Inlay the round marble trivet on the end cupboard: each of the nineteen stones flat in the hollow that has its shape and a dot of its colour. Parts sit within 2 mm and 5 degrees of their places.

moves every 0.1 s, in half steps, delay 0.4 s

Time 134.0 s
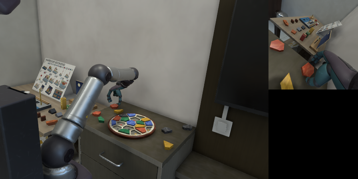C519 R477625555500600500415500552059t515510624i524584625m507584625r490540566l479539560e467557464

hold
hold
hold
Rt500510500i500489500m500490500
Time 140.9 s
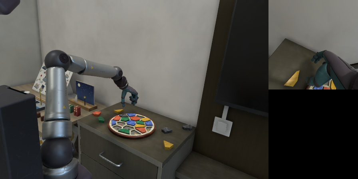C519 R497620536500600498580502561058t515511624i523583625m506583625r490540566l479539560e423543451

R411518402500508502500
R434520420
R455520442
R478516464
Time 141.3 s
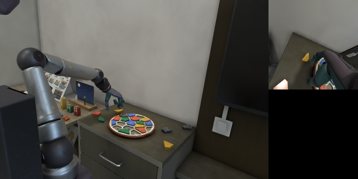C519 R476621521500600500586500551058t515511624i523583625m506583625r490540566l479539560e406540435

R491508482498500500500
hold
hold
R500500498
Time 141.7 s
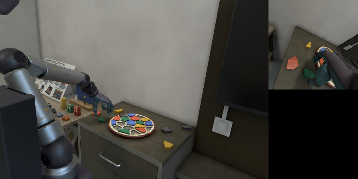C519 R463624507500600501588500548058t515511624i523583625m506583625r490540566l479539560e398539421

hold
R500504498t500505500i500495500m500495500
R500512498
R500520498t500505500i500495500m500495500
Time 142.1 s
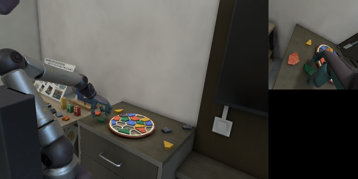C519 R462625505500600500588500548058t515511624i523583625m506583625r490540566l479539560e397539419

R500526498t500504500i500495500m500495500
R503524496t500504500m500496500
R503520496t500499500i501500500m501500500
R502512498t500504500i500498500m500498500r500500499l500500499
Rt500502500m500499500r499500500l501500500
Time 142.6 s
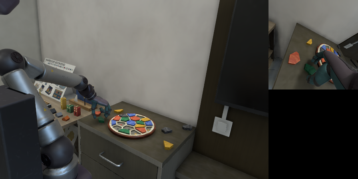C519 R462627505500600500588500548047t515516624i523578625m506578625r490540566l479539560e397540420

Rt500505499i500497499m500497499r500500499l500500499
Rt500501500i500499500m500499500r500500501l500499500
Ri500501500l500499500
Rm500501500l500500501
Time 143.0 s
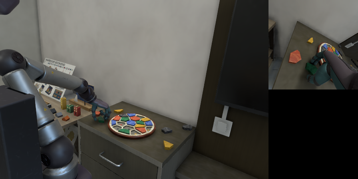C519 R462630505500600500588500548041t515519624i524574625m506574625r490540566l479539559e396540422

Rt500505500i500495500m500494500
Rt500510500i500489500m500490500
Rt500505500i500493500m500495500
Rt500504500i500495500m500495500
Rt500503499i500500499m500498499r500500499l501500499
Rt500509498i499497499m500495498r500500497l501500498
